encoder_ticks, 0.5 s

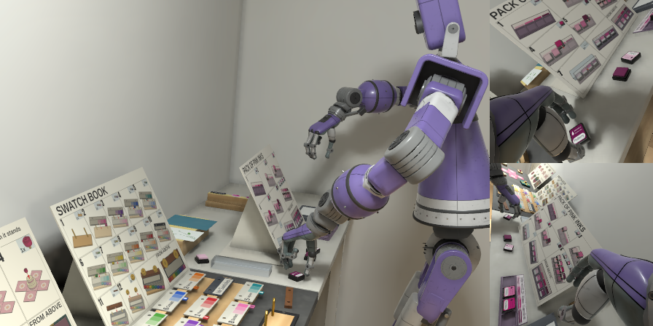R joints 47 80 -48 125 80 -50 -3, 369 -240 244, 0 0 -100, 71 71 0, 42, tips 16 19 124, 24 75 125, 6 76 125, -10 40 66. L joints 23 74 -64 114 16 -25 50, 310 276 33, 0 0 -100, -91 42 0, 46, tips 15 -16 125, 24 -77 125, 7 -77 125, -10 -41 66. Torso joints 533. Base. Camera 19 1800 625, 28 -94 -21, -95 -30 8
2587,2955,1502,3468,2962,1474,2009,42,16,19,124,24,75,125,6,76,125,-10,40,66,2312,2895,1324,3346,2233,1762,2612,46,15,-16,125,24,-77,125,7,-77,125,-10,-41,66,533,0,0,2048

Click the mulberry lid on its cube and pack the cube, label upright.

2587,2955,1502,3468,2962,1474,2009,42,16,18,124,24,76,125,6,76,125,-10,41,65,2295,2867,1327,3309,2208,1777,2617,27,15,-24,124,24,-71,125,6,-71,125,-10,-40,66,533,0,0,2048
